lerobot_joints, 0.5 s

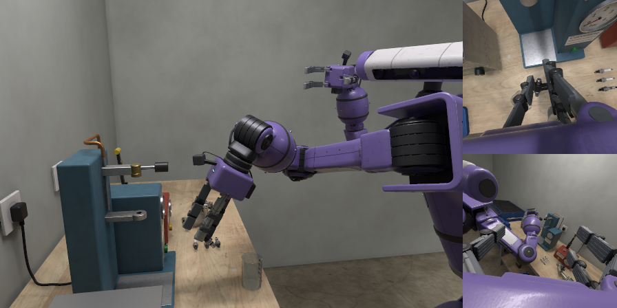R joints 65 48 29 121 -57 84 -11, 407 -125 516, 4 99 -10, 100 -4 7, 128. L joints 100 -8 84 132 118 96 -47, 467 443 180, 34 34 -88, 73 -68 2, 24. Torso joints 461. Camera 29 929 509, 57 -79 -23, -81 -59 0
{"right_j1.pos": 64.5, "right_j2.pos": 48.4, "right_j3.pos": 29.1, "right_j4.pos": 121.0, "right_j5.pos": -56.6, "right_j6.pos": 83.8, "right_j7.pos": -10.9, "right_grip.pos": 100, "left_j1.pos": 100.3, "left_j2.pos": -8.0, "left_j3.pos": 83.7, "left_j4.pos": 132.5, "left_j5.pos": 118.1, "left_j6.pos": 96.1, "left_j7.pos": -46.8, "left_grip.pos": 19, "t1.pos": 461.4}

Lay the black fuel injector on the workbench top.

{"right_j1.pos": 64.4, "right_j2.pos": 48.3, "right_j3.pos": 29.0, "right_j4.pos": 121.0, "right_j5.pos": -56.6, "right_j6.pos": 83.8, "right_j7.pos": -11.0, "right_grip.pos": 100, "left_j1.pos": 98.9, "left_j2.pos": -1.8, "left_j3.pos": 94.7, "left_j4.pos": 120.4, "left_j5.pos": 110.4, "left_j6.pos": 99.6, "left_j7.pos": -48.5, "left_grip.pos": 12, "t1.pos": 461.7}
